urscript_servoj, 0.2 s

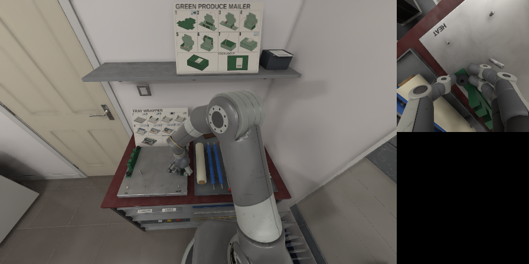R joints -24 32 18 114 -27 42 -19, 438 309 64, 0 0 -100, 48 87 0, 27, tips 0 -26 176, 30 19 176, 0 23 178, -30 117 163. Torso joints 763. Base. Camera 21 165 816, 72 7 -69, 10 -99 0
servoj([-0.4230, 0.5572, 0.3112, 1.9981, -0.4703, 0.7281, -0.3330])
rq_move(211)
set_thumb([0.000, -0.026, 0.176])
set_index([0.030, 0.019, 0.176])
set_middle([0.000, 0.023, 0.178])
set_ring([-0.030, 0.117, 0.163])
set_torso([0.763])
set_base([0.000, 0.000, 0.0000])

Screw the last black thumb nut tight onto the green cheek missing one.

servoj([-0.3424, 0.5709, 0.4098, 1.9991, -0.5641, 0.7462, -0.6912])
rq_move(208)
set_thumb([0.000, -0.027, 0.175])
set_index([0.030, 0.022, 0.176])
set_middle([0.000, 0.025, 0.178])
set_ring([-0.030, 0.118, 0.162])
set_base([0.000, 0.000, 0.0002])
